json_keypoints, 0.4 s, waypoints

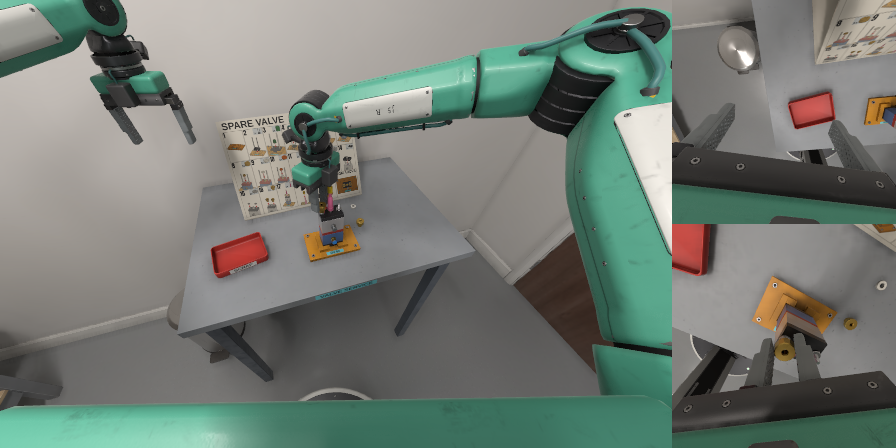R 560 35 162, 0 0 -100, 81 -58 0, 24. L 625 378 302, 0 0 -100, 0 -100 0, 110. Camera 137 1 528, 69 -1 -72, -1 -100 0
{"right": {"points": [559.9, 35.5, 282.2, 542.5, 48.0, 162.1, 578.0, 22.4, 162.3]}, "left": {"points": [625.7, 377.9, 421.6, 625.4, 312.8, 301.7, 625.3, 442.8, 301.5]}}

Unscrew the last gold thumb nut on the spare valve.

{"right": {"points": [555.9, 36.6, 282.3, 537.8, 36.2, 162.2, 574.8, 36.3, 162.3]}, "left": {"points": [625.3, 377.9, 421.8, 625.2, 312.8, 301.8, 625.0, 442.8, 301.7]}}
